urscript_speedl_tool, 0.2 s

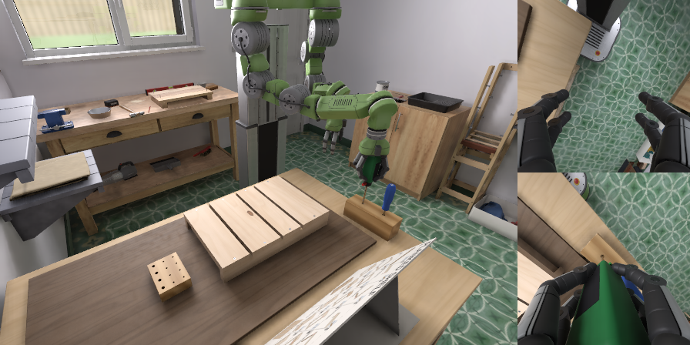R 391 506 810, 4 100 -3, 99 -4 -11, 18, tips 20 -16 144, 18 18 146, -18 16 145, -18 -17 145. L 341 530 1132, 8 98 16, 49 -18 85, 101, tips 18 58 146, 18 -59 147, -18 -58 147, -18 58 147. Base. Camera 700, -1 52 86, 100 1 0

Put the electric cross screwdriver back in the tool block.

speedl(in_tool([0.001, -0.007, 0.106, 0.01, 0.01, 0.00]), a=5) # right
rq_move(249) # right
set_thumb([0.000, 0.000, 0.000]) # right
set_index([0.000, 0.000, 0.000]) # right
set_middle([0.000, 0.000, 0.000]) # right
set_ring([0.000, 0.000, 0.000]) # right
speedl(in_tool([0.000, 0.000, 0.000, 0.00, 0.00, 0.00]), a=5) # left
rq_move(51) # left
set_thumb([0.000, 0.000, 0.000]) # left
set_index([0.000, 0.000, 0.000]) # left
set_middle([0.000, 0.000, 0.000]) # left
set_ring([0.000, 0.000, 0.000]) # left
set_base([0.000, 0.000, 0.00])
